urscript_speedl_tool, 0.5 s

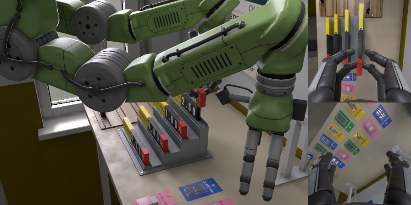R 185 379 479, 0 100 0, 39 0 92, 126, tips 18 -74 147, 18 74 147, -18 74 147, -18 -74 147. L 110 391 824, -11 95 29, 94 1 35, 23, tips 19 19 147, 18 -20 147, -18 -12 145, -18 12 145. Base. Camera 1429, -1 46 89, 100 2 0

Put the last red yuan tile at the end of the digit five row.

speedl(in_tool([0.001, 0.000, 0.000, 0.00, 0.00, 0.00]), a=5) # right
rq_move(0) # right
set_thumb([0.000, 0.000, 0.000]) # right
set_index([0.000, 0.000, 0.000]) # right
set_middle([0.000, 0.000, 0.000]) # right
set_ring([0.000, 0.000, 0.000]) # right
speedl(in_tool([-0.017, 0.000, 0.004, 0.00, 0.00, 0.00]), a=5) # left
rq_move(208) # left
set_thumb([0.000, 0.000, 0.000]) # left
set_index([0.000, 0.000, 0.000]) # left
set_middle([0.000, 0.000, 0.000]) # left
set_ring([0.000, 0.000, 0.000]) # left
set_base([0.000, 0.000, 0.000])
